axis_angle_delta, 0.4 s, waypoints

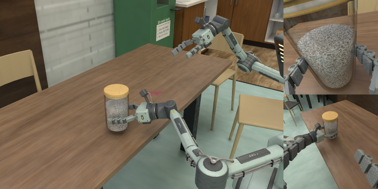R 603 79 291, 41 77 -48, 79 -56 -23, 116. L 748 347 78, 92 28 -26, 29 -96 0, 97. Camera 114 1102 685, 49 -74 -46, -83 -56 1

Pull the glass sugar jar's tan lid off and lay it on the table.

right position: 5.3 6.4 -1.8; rotation: -0.70 0.08 -0.70 13.6
left position: -0.6 -9.3 0.2; rotation: -0.23 -0.65 -0.72 0.3; gripper: 8.7
